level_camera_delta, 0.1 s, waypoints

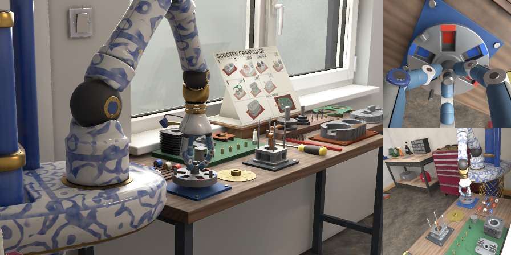R 14 500 1733, -1 100 0, 67 1 75, 19, tips 0 -16 146, 16 9 146, -16 9 146. Base. Camera 567, 0 22 98, 100 -1 0

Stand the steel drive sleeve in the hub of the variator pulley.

R500506500500500500486t500508497i490494495m511494495 B500500500
